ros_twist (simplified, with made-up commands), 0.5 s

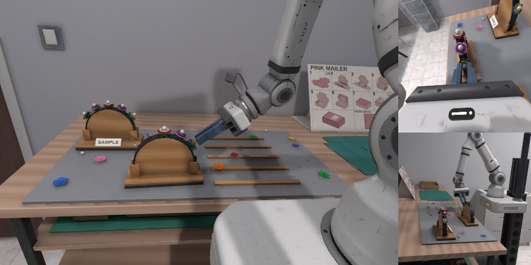R 400 208 124, -5 81 -58, 99 -2 -11, 11. Base. Camera -102 277 367, 91 -12 -41, -10 -99 5

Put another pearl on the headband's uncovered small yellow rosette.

twist: {linear: {x: 0.000, y: 0.006, z: -0.006}, angular: {x: 0.00, y: 0.00, z: 0.00}}
gripper: {position: 0.009}
cmd_vel: {linear: {x: 0.000, y: 0.000}, angular: {z: 0.000}}
